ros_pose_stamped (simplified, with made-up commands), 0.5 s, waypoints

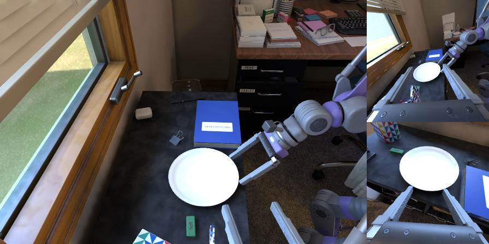R 356 228 22, 48 56 -67, 76 -65 0, 80. L 234 426 205, 72 -66 -23, -69 -71 -14, 80. Camera 171 661 632, 49 -55 -68, -77 -63 -5
right_pose: {position: {x: 0.3558, y: 0.2275, z: 0.0223}, orientation: {x: -0.830, y: -0.384, z: -0.368, w: 0.168}}
right_gripper: {position: 0.0800}
left_pose: {position: {x: 0.2342, y: 0.4257, z: 0.2047}, orientation: {x: 0.711, y: -0.336, z: 0.591, w: 0.182}}
left_gripper: {position: 0.0800}

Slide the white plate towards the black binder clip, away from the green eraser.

right_pose: {position: {x: 0.4159, y: 0.2666, z: 0.0211}, orientation: {x: -0.826, y: -0.384, z: -0.376, w: 0.171}}
left_pose: {position: {x: 0.2341, y: 0.4257, z: 0.2047}, orientation: {x: 0.710, y: -0.336, z: 0.591, w: 0.182}}
